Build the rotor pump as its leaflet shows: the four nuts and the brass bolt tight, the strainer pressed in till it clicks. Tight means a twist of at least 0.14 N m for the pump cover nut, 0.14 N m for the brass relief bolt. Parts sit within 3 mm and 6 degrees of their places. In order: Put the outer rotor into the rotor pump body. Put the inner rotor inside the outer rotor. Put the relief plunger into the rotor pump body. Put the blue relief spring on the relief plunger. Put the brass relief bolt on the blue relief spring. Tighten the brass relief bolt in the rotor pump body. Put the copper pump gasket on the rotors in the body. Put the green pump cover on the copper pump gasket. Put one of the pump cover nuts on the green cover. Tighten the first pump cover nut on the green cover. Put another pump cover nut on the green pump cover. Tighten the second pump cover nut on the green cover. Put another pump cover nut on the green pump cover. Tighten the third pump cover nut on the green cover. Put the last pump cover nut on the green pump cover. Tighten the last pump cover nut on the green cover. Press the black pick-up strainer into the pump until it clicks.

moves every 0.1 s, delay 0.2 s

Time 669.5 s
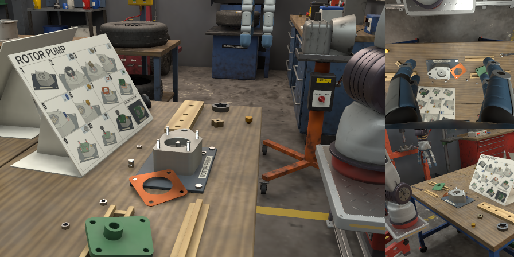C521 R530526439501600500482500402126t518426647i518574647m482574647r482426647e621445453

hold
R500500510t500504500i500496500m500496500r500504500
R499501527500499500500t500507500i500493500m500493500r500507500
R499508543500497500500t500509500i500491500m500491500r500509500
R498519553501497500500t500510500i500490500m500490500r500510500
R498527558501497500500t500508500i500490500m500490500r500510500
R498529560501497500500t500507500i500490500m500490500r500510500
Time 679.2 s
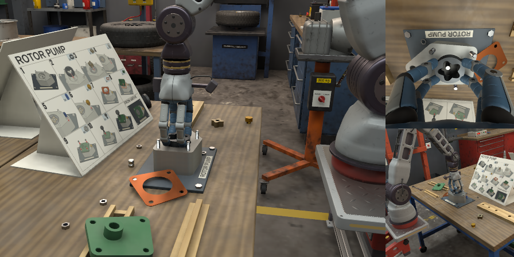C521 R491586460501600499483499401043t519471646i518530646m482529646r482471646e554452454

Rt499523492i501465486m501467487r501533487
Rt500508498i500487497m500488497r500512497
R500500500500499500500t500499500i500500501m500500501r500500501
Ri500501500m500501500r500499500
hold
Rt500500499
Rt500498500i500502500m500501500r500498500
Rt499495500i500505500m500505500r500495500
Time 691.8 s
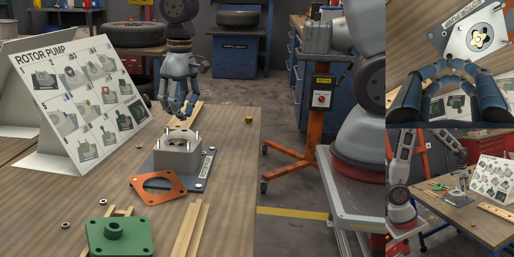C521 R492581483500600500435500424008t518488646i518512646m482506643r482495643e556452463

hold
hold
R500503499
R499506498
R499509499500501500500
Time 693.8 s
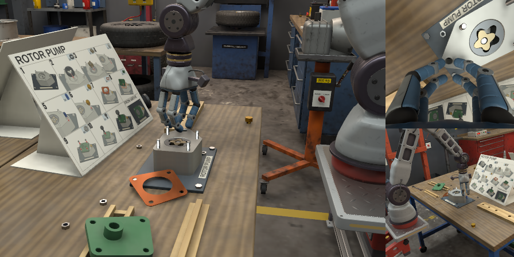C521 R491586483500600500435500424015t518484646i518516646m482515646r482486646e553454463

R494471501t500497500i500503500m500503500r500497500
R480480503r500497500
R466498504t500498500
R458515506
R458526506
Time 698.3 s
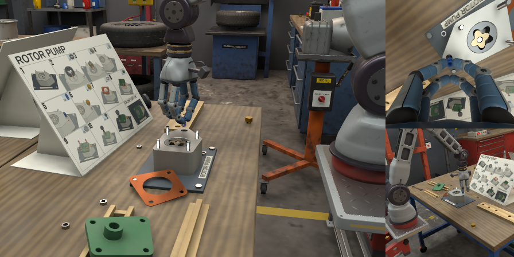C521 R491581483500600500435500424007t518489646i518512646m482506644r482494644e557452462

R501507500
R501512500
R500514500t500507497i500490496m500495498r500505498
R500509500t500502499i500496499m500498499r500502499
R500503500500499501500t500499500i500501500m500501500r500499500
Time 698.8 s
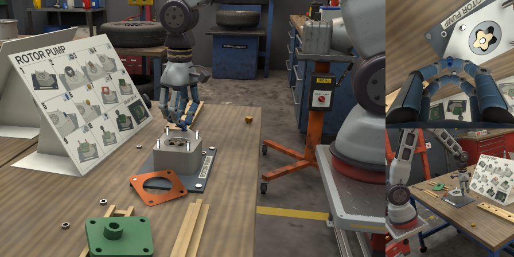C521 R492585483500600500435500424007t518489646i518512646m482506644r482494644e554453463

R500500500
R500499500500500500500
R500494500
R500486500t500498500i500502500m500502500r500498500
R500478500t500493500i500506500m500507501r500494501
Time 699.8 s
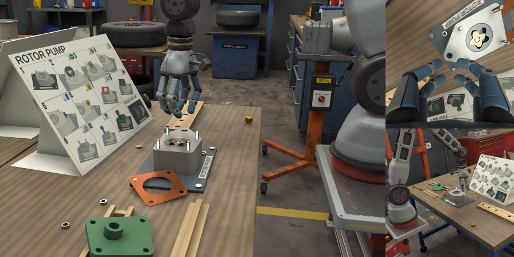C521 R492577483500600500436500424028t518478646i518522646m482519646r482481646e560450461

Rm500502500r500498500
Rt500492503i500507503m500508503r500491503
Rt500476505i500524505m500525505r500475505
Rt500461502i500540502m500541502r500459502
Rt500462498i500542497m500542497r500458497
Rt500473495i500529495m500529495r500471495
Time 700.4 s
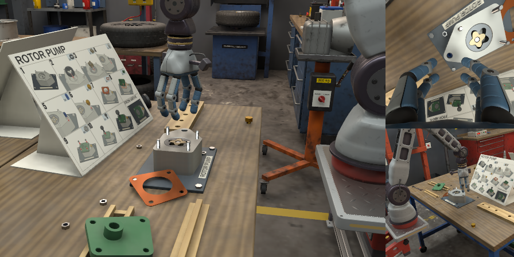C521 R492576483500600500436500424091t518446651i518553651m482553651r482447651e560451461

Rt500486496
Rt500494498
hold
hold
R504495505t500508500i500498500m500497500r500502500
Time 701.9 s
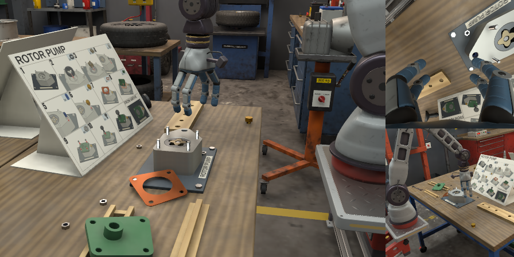C521 R504578497499600500435499424083t518448647i518547647m482547647r482452647e565449466

R515507518t500508497i500490487m500489486r500510487
R515507518t500508494i500490489m500490490r500509488
R514506518t500508490i500491493m500490494r500509492
R514506517t500509488i500491497m500491498r500510496
R515506518t500509490i500497499m500497499r500505499
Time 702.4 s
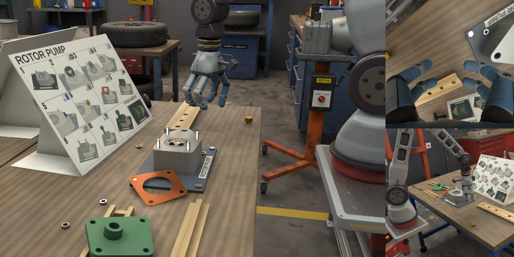C521 R512581507499600500435499424049t518463638i518528631m482528631r482471631e566450471

R515507518t500508495i500496500m500497500r500503500
R515506518t500507498r500503500
R514506517t500506500
R514506518t500494503m500498500
R514507518t500502500m500499500
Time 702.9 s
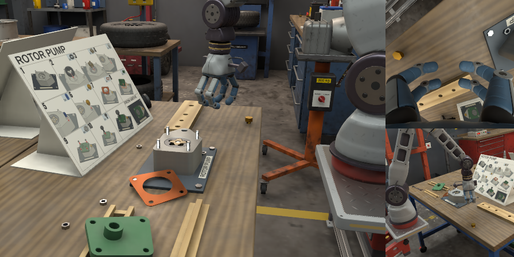C521 R519584515499600500436499424033t518475631i518524631m482524630r482476631e567451475

R515506518
R515506518
R515506518
R514507518
R514506518
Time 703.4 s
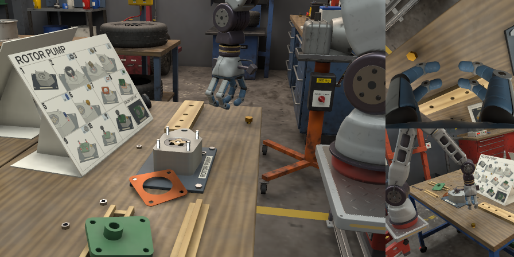C521 R526588525499600499435499424031t518476631i518523631m482523630r482477630e568452481

R514506518
R515506518
R515507517
R515507517
R515506517
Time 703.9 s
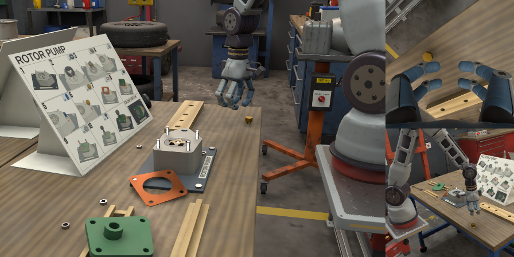C521 R533591534499600500436499424031t518476631i518523631m482523630r482477630e570454487

R514507518
R513511516
R510515513
R506511508
hold
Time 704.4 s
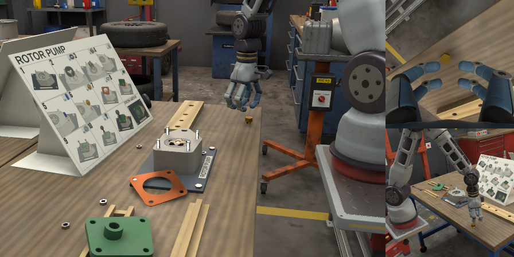C521 R540596542499600499436499424031t518476631i518523631m482523630r482477630e570457494

hold
hold
R499507497500492499500
R497514496500486499500
R498517497500488499500
R499514499t500501500i500498500m500499500r500502500
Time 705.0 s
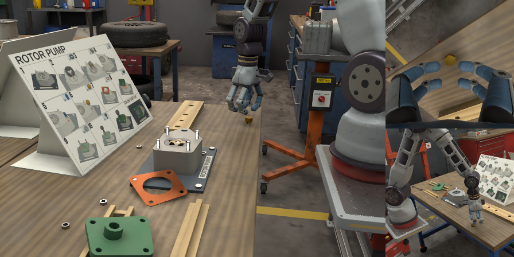C521 R540599542500600500441500419031t518476631i518523631m482523630r482477630e568459497

R500508499t500505500i500495500m500495500r500505500
R500503499500499500500t500508500i500495500
R500500500t500504500i500495500m500495500r500505500
Rt500502500i500495500m500495500r500505500
Rt500497500i500499500m500499500r500501500
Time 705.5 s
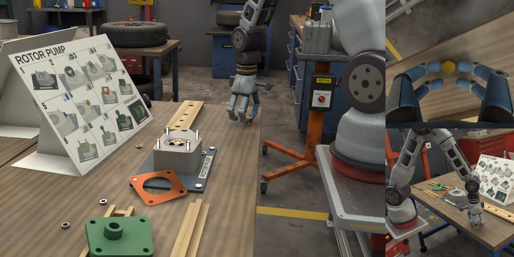C521 R540604541500600500448500415021t518482631i518519631m482519630r482481630e567460499

Rt500502497i500495497m500495497r500505497
Rt500507495i500489494m500491494r500510494
R500500500500501500500t500510494i500486492m500487492r500513492
Rt500508496m500491495r500509495
Rt500511496i500485493m500493498r500507498
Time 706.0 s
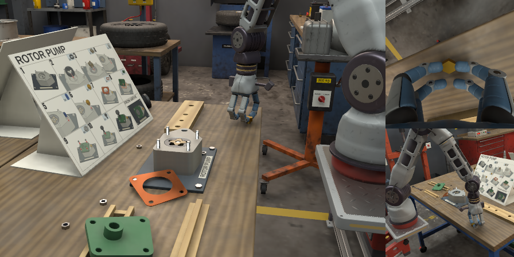C521 R540604542500600500447500415017t518483629i518516629m482508625r482493625e567460499

Rm500494499
hold
Rt500508497i500486494m500496499r500504499
R500498500t500506497i500488495m500499500r500501500
R498495498t500505498i500491496m500501501r500499501
R490486488500502500500t500504498i500493497m500503501r500497501
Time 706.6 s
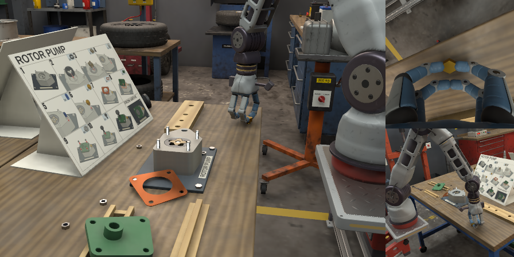C521 R540603541500600500447500415017t518483631i518516631m482507627r482494627e567460499

R480478475500505500500t500503499i500494498m500503502r500496502
R470477463500507500500t500502499i500496498m500504502r500496502
R464482457500508500500i500496498
R462485453499509500500
R462484453499509501500t500504498i500495498m500500499
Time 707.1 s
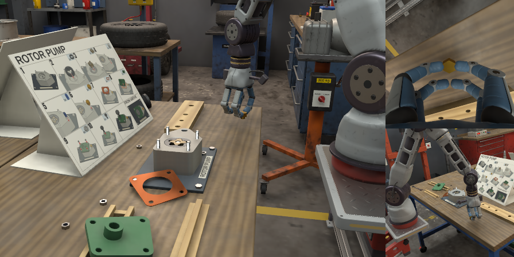C521 R531595530501600500441500419018t518482631i518516631m482510629r482489629e565455486

R462484453499509501500t500505498i500493497m500498499r500502499
R461484453499509500500t500506497i500492496m500497498r500503498
R461485453499509500500i500491496m500496499r500504498
R461484453499509500500
R462484453499509501500
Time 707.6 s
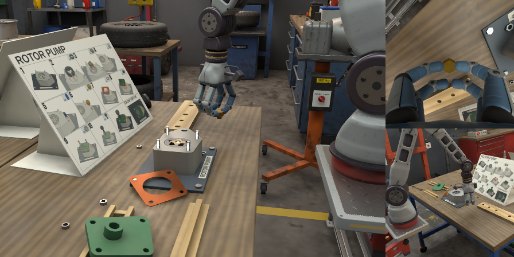C521 R511587507501600500429501430017t518483631i518516631m482509628r482491628e561452472

R463487455499508501500t500505497i500492496m500501500r500499500
R470499464499507501500t500504498i500493497
R478510474499505500500m500502501r500498501
R489511487t500503498i500494497m500502501
R496505495
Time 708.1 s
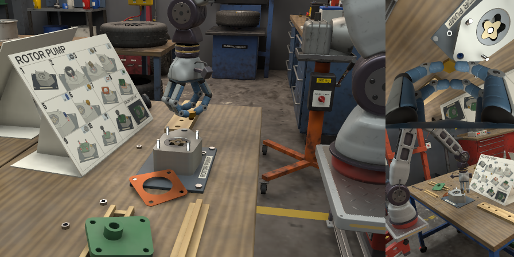C521 R494583485501600500420501440017t518483631i518516631m482508628r482492628e555453464

hold
hold
R500503501500500501500t500505498i500493497
R499506501m500499500r500501500
R499508500
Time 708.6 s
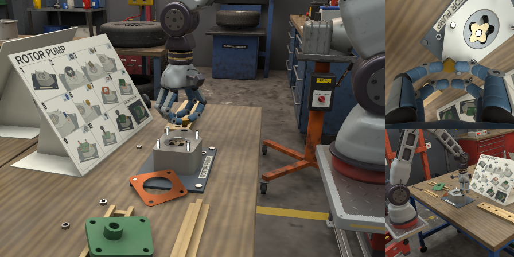C521 R492586483500600500419500441017t518483631i518516631m482510628r482490628e554453464

R500507500
R501505500t500504498
R500502500i500494498m500501500r500499500
hold
Ri500494498
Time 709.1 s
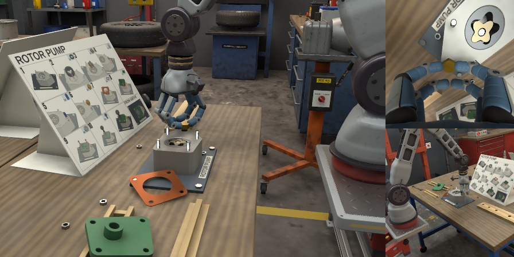C521 R492588483500600500419500441017t518482631i518516631m482510628r482491628e552454464

R500501500500504500500t500504499i500495498m500499500
R504501502500525500500t500501500i500498500m500499500
R507500503500548500500i500499500r500501500
R510500502500561500500t500501500i500499500
R510500500499563500500
R509500498499563501500
R509501496500563500500t500501499
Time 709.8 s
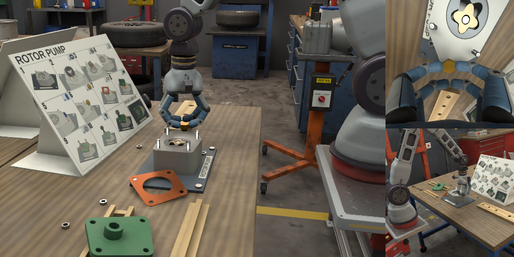C521 R495588484500600500400500503019t518482632i518517631m482509628r482491628e554453464

R508500494500563500500
R507500493499563500500i500497499
R505500492499563500500t500502499
R503500491499563500500i500496498
R500500490500563500500i500495498
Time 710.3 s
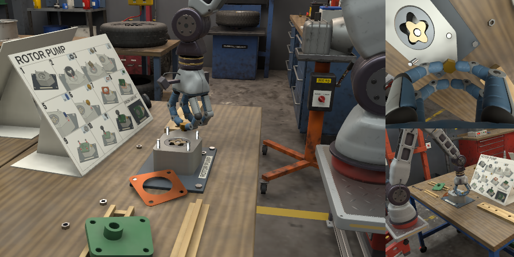C521 R499588481500600500469500595020t518482631i518517631m482509628r482491628e557452463

R498500490500563500500
R496500491499563500500t500502499
R495500492499559501500t500500499i500496498m500502500r500498500
R496499495500538501500t500496499i500500498m500506500r500494500
R499497498500511500500t500494499i500502497
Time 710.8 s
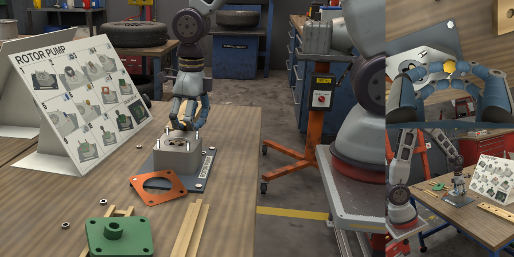C521 R498588477500600500570500572019t518482631i518517631m482509628r482491628e556452461

R502496502500478500500t500493500i500502498
R504497506501453500500t500494500
R504498508501440500500t500499501i500502501m500503501r500497501
R503499509501437500500t500503500i500501501m500505501r500495501
R501500510501437500500t500504501m500504502r500495502
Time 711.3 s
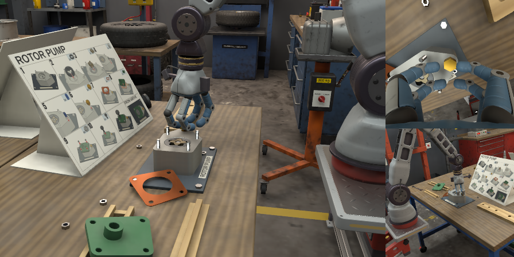C521 R499587478500600500546500589029t518475630i518520629m482515629r482485628e558451461

R499500510501437499500t500503500i500500501m500503501
R496500509501437499500t500502500m500502501
R495500508500437500500
R493500507500437500500
R492500505501437500500
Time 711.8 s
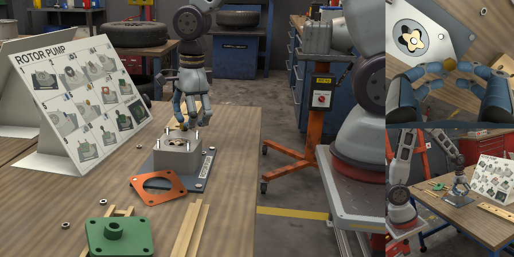C521 R498587482500600500441500581025t518479630i518520631m482520630r482480630e557452463

R491500503501437500500
R491500501501437500500
R491502499501437499500
R491503497501441500500t500502500i500498500m500498500r500502500
R494504498500461500500t500505500i500495500m500495500r500505500
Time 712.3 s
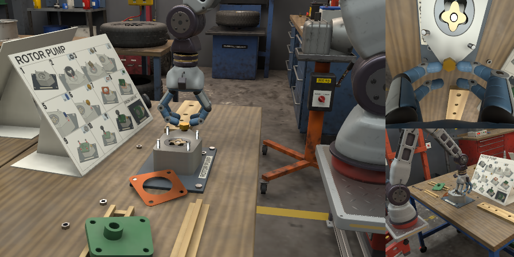C521 R494587484500600500401500483025t518480630i518520631m482520630r482480630e554453464

R499503499500488500500t500501500i500495500
R503503501500522500500i500499500m500499500r500501500
R507501503500548500500t500506497i500491495m500492495r500508495
R509501502499561500500t500513493i500482489m500483489r500517489
R510500500499563500500t500517490i500476484m500479485r500521485
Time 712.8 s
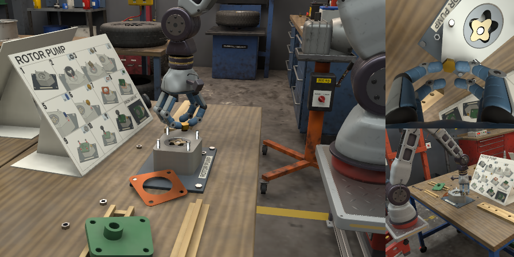C521 R494588484500600500404500470020t518481630i518517630m482515629r482486629e553454464

R509500498500563500500t500515491i500477485m500487492r500513492
R509500496500563500500t500516491i500476486m500488495r500512495
R507500494499563500500t500513493i500479488m500491496r500509496
R506500493499563501500t500511495i500482491m500494498r500507498
R504500491500563500500t500508496i500486493m500497499r500503499
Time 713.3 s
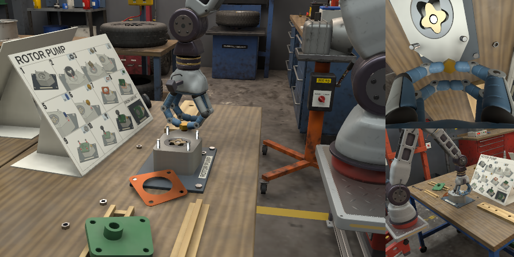C521 R498588483500600500423500564017t518484630i518517630m482507626r482494626e556452464

R503500491500563500500t500506497i500489495m500500501r500500501
R501500490499563500500t500504498i500491496m500502501r500498501
R499500490499563500500t501503498i500493497m500504501r500496501
R496500491499563500500t501503499i500494498m500504502r500496502
R495500492499559500500t500502499i500495498m500504502r500496502
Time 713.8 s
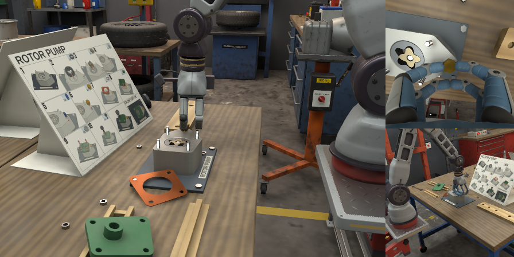C521 R499588478500600500534500594018t518483631i518517631m482509628r482492628e557452461

R496500495500539500500i500496498r500497501
R498501498500516500500m500502501
R500501499i500494498m500501500
Rt500504498i500492497m500498499r500502499
R500500499i500493497
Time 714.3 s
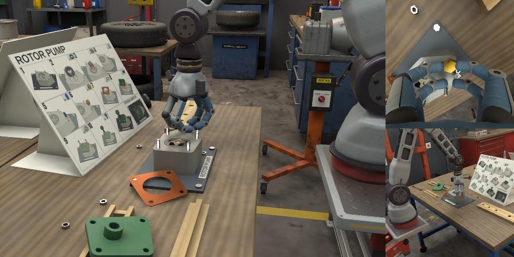C521 R498588476500600500579500561018t518483631i518517631m482512629r482488629e556452461

R500499499t500501500i500498499m500499500r500501500
R501498500500495500500t500499500i500501500m500502501r500498501
R503497502500475500500
R504496505501452500500t500499500i500501500m500503501r500497501
R504497508501440500500t500498500r500497500
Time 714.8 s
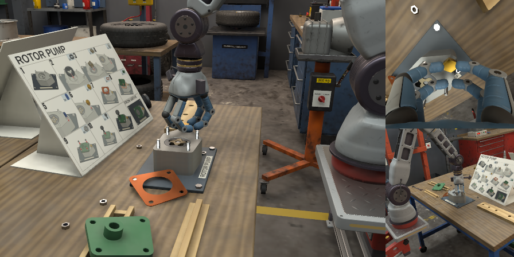C521 R498588476500600500576500565020t518483631i518519631m482512629r482488629e557452460

R503499509501437500500t500496500i500503500m500504500r500496500
R501500510500437500500i500503500m500504500r500496500
R499500510501437500500i500503499m500504500
R497500509501437500500i500500499m500503500r500497500
R495500508501437499500t500501500i500498500m500503501r500497501
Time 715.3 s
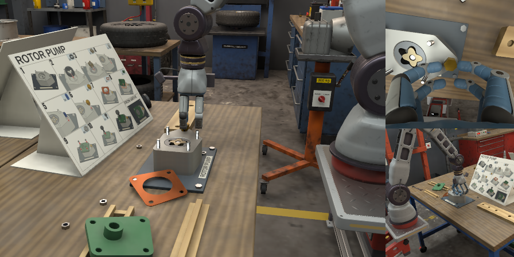C521 R499587480499600500482500598027t518479631i518522631m482517630r482483630e558451462

R493500507501437499500i500498500
R492500505501437500500
R491500503500437500500
R490500502500437499500
R490502499501437499500
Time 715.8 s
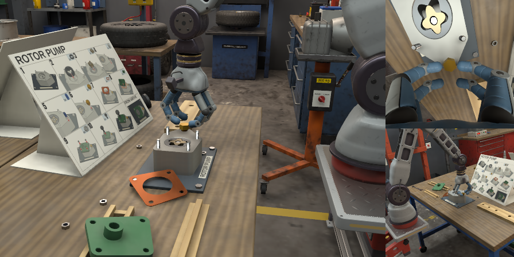C521 R496587484499600500404499527025t518480631i518521631m482520631r482480630e555453464

R492504497501441500500t500502500i500498500m500498500r500502500
R495504498500461500500t500505500i500495500m500495500r500505500
R499503499500488500500t500501500i500495500m500495500
R503502501500522500500t500502499i500496498m500496498r500503498
R507501502500547500500t500508495i500487493m500488493r500512493
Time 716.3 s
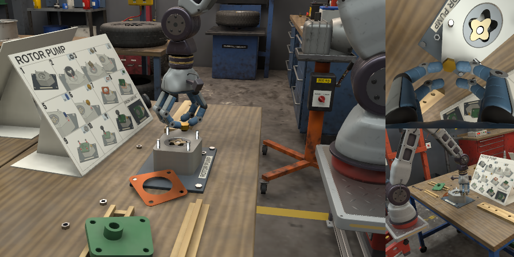C521 R492588483500600500418500443019t518482631i518517631m482516631r482484630e552454464

R509501502500561500500t500515491i500479487m500481487r500519487
R510500500500563501500t500516490i500477484m500481487r500519487
R510500498499563501500t500517491i500476485m500488494r500512494
R509500496499563500500t501515492i500478487m500490496r500510496
R508500494499563500500t501513493i500479489m500492497r500508497
